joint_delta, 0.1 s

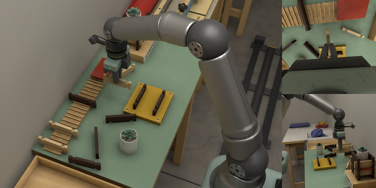R joints 18 25 -3 98 1 57 -21, 526 -183 101, 0 0 -100, -1 -100 0, 8. Torso joints 457. Camera 113 688 1135, 23 -61 -76, -93 -37 2

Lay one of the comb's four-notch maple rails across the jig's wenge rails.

R504439497596497469492492
